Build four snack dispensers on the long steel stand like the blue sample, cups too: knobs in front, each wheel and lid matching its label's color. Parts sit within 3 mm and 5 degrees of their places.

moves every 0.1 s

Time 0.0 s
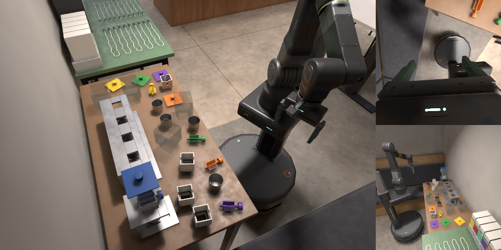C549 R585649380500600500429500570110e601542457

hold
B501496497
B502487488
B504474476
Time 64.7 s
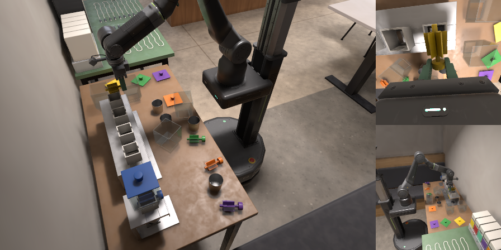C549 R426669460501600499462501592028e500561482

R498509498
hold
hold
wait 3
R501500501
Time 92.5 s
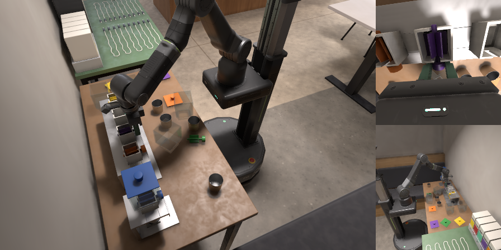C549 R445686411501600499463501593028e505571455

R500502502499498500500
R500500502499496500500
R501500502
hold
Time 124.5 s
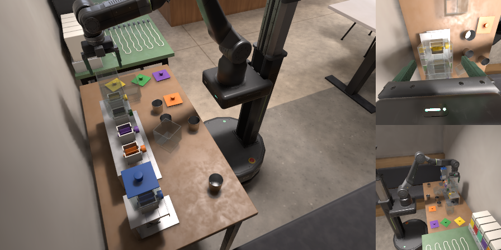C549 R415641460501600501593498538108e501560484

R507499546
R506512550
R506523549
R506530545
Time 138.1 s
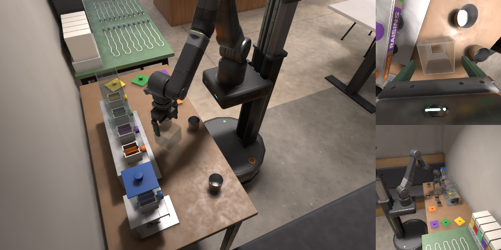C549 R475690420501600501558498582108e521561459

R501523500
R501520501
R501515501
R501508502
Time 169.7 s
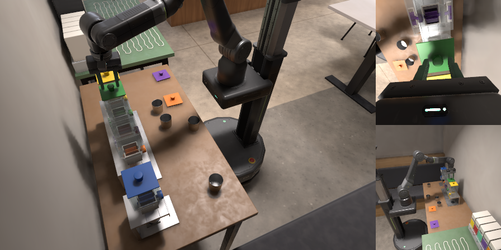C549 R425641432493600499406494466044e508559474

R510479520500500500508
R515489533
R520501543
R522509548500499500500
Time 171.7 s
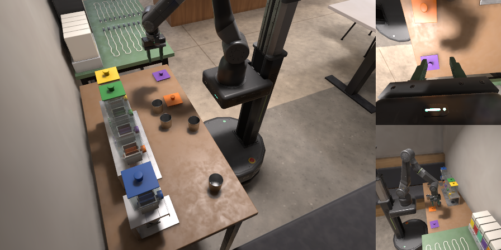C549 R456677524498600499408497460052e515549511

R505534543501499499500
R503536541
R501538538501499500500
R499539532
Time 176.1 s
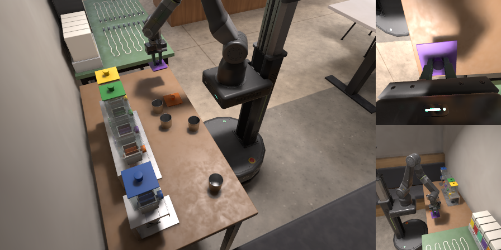C549 R455691538498600499409498459024e502555517

R495460460500501500500
R495462459
R494464457
R494465456
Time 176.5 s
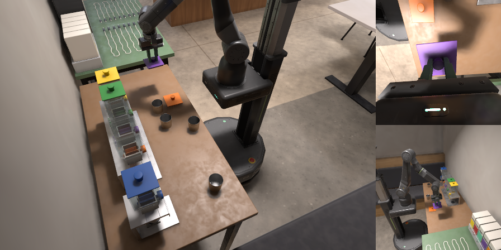C549 R452674521498600500409498459024e516549508

R494466455499501499500
R494467454
R493469453
R493470452
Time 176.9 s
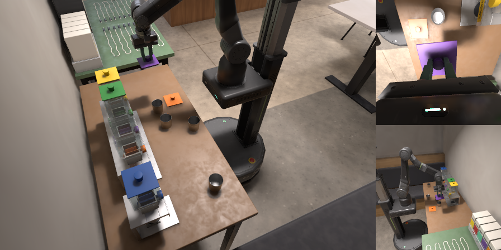C549 R450662503499600499408499460024e524546503

R493471452
R494472451
R494473451499501500500
R493474451
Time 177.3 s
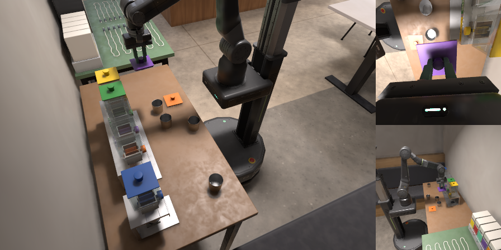C549 R446648480499600499408499461024e527546498

R493475450
R493476449
R493477449500501500500
R493479449
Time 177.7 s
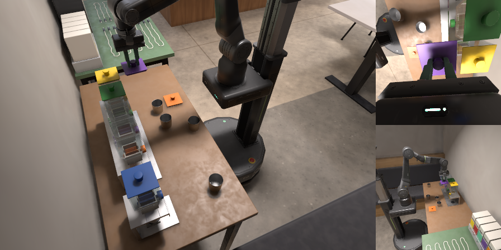C549 R443637457499600500408499462024e524548490

R493481449
R493482448
R493485447
R493488447499501500500
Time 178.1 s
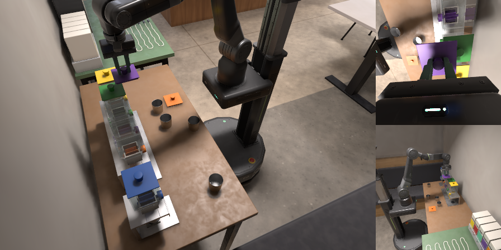C549 R439630434499600500407499462024e519553480

R493494446
R493501447
R494514455
R496524466
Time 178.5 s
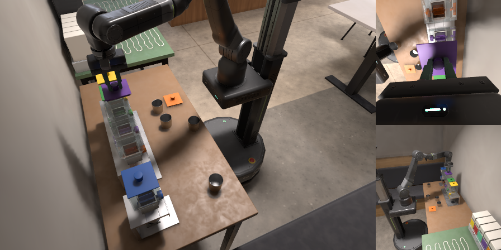C549 R436629414499600500407499463024e511561466

R498525482
R500520494
R500510501
hold
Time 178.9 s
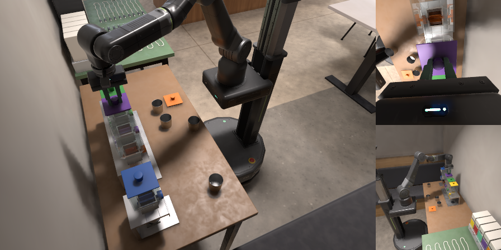C549 R435639406499600499407499463024e509565461

R500499501
R501499501
hold
hold
R500499502
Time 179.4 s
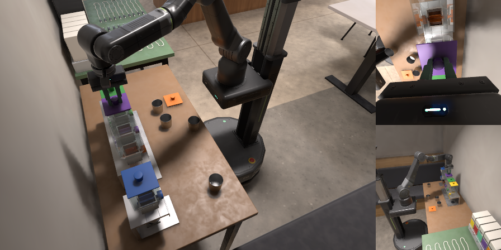C549 R435640406499600499407499463024e509565461

R500499503
hold
hold
hold
R501505502
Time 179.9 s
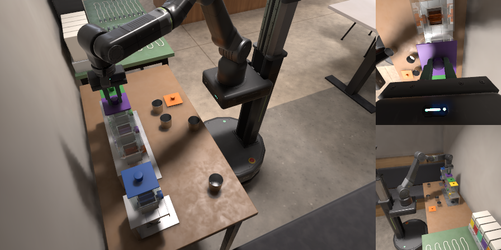C549 R435640407499600499407499463024e509565462

R501511502
R501511501
R501508501
R501506501
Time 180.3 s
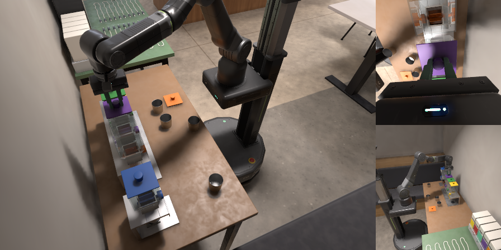C549 R435644407499600499407499463024e509565461

R501505502
hold
R500500501
hold
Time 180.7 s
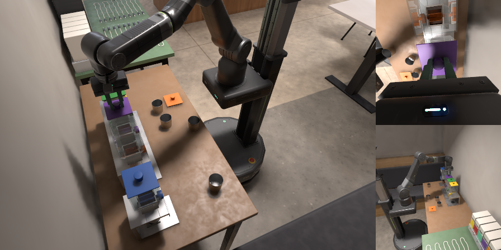C549 R435646407499600499407499463024e508565461

hold
R501500502500500500520
hold
hold
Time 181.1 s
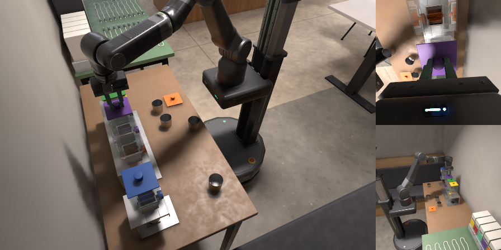C549 R435646407499600499407499463036e508565461

hold
R501497501
R501489501
R502479503499501501500
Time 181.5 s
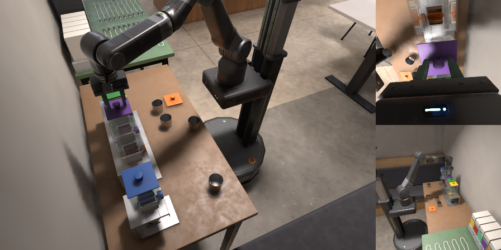C549 R435644407499600499407499463044e509565461

R507474510
R514476518499500500508
R522488530
R528502540
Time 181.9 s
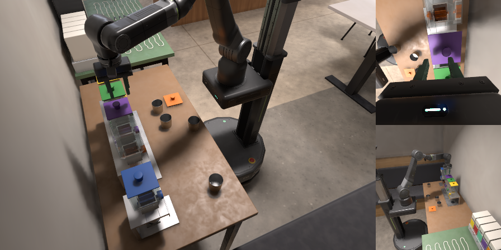C549 R441636414499600498407498463044e515558469

R530512545
R529518545501501500500
R527522544
R525525544
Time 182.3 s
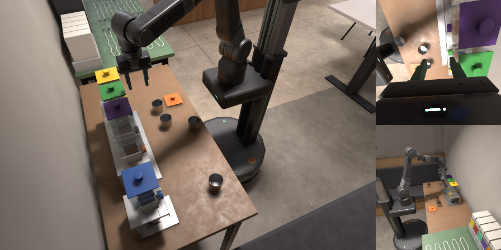C549 R453643433499600498407498464052e525550481

R524527544
R523528544500501500500
R521530543
R520531543
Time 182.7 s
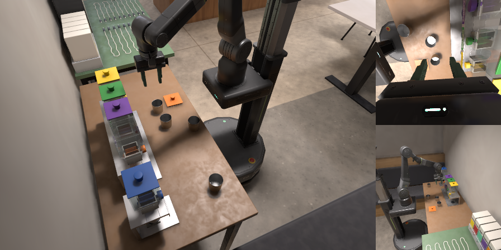C549 R463656452499600498406498465052e531546490

R518532542501501499500
R517534541
R515536541
R514536541
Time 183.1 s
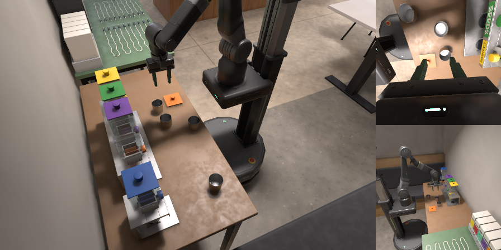C549 R470671470500600499406499466052e531546493

R513537539
R511539538500501500500
R509541537
R508543535
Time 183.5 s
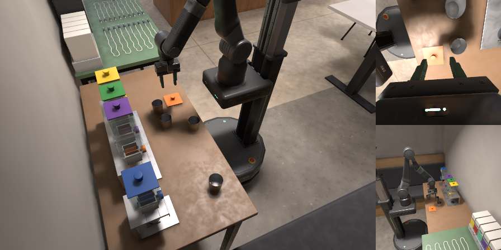C549 R475689487500600498406499467052e520549492

R506543530501501501500
R504541524
R503533515
R502523508
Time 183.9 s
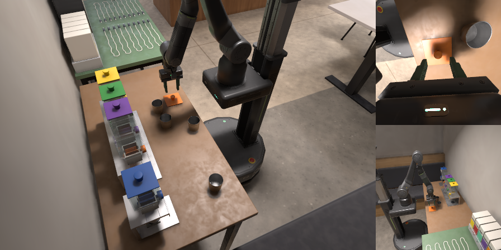C549 R477706497499600499405499468052e501558490

R502511503
hold
hold
hold
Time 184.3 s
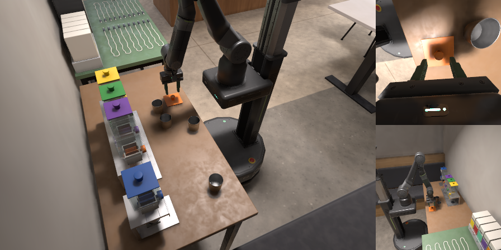C549 R477709498499600499405499468052e498560489

hold
hold
R500500499
hold
R500500499
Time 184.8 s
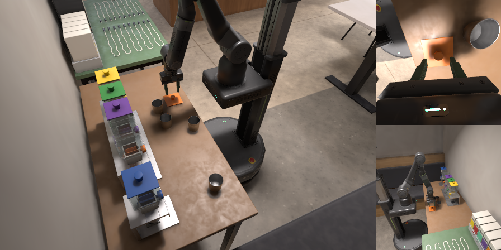C549 R477709497499600499405499468052e498561488

hold
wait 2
R501505500
R501512499
R500518499
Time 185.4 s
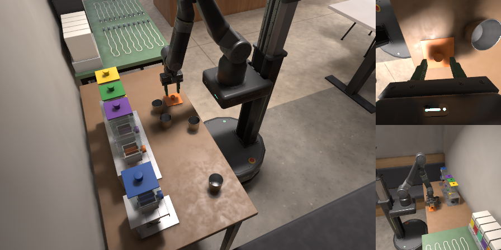C549 R477712497499600499405499467052e495563487

R500520499
R501518500
R501513500
R501506501500500500500
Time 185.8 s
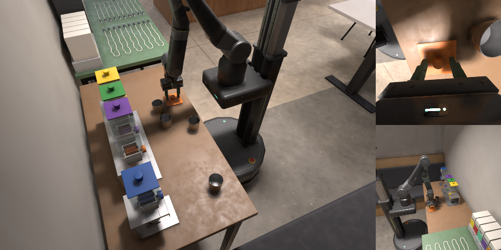C549 R477719497499600499405499468052e487570484

hold
hold
R501499500500500500461
hold
hold
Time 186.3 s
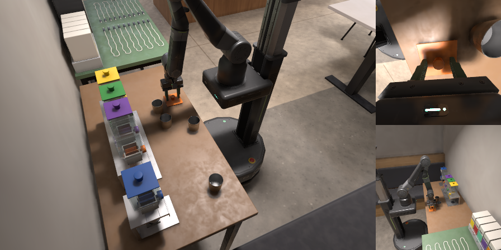C549 R477720497499600499405499467050e487570484

hold
hold
hold
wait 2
R501491500
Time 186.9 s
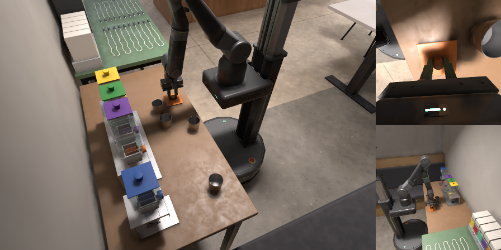C549 R477719497500600499405499467024e487570484

R501480500499501501500
R500467496
R499458491
R497453484
